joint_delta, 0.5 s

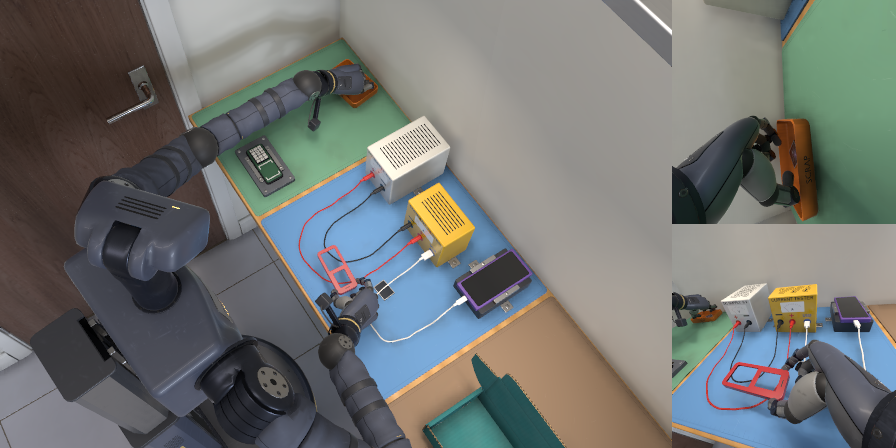R joints 38 61 -83 138 -7 -51 128, 390 -82 924, 15 69 -71, 98 -20 1, 29, tips 16 17 125, 15 76 125, 6 45 63, -10 43 56, -22 41 51. L joints 48 25 -30 48 31 -33 -51, 780 377 880, 47 53 -71, -75 67 0, 26, tips 16 -19 107, 16 -75 108, 6 -43 74, -10 -41 63, -21 -39 58. Torso joints 743. Base. Camera 46 -470 2372, 27 33 -91, 78 -63 0

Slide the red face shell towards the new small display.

R500500500500499500500485t501522495i502478495m500500500r500499500l501500500 L497514506552488458522501t500500500i500500500m500500500r500501503l500500502 B500500500
